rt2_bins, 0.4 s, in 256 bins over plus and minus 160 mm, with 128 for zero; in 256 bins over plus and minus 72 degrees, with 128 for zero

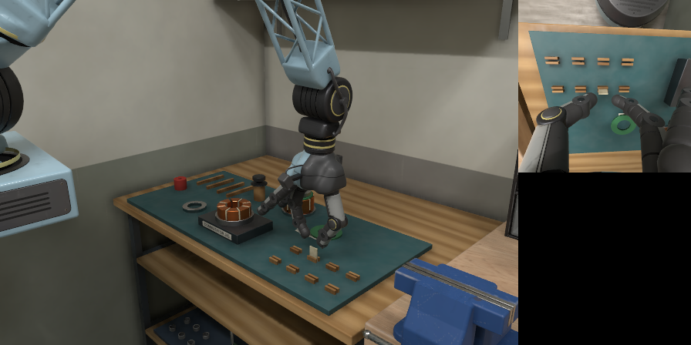R 594 -217 77, 0 6 -100, -3 100 6, 24, tips 0 -25 176, 30 124 157, 0 23 178, -30 124 157. Camera -25 -826 497, 59 74 -32, 78 -63 -3

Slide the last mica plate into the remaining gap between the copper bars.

0 128 127 111 128 128 131 213 128 128 128 128 128 128 128 128 128 128 128 128
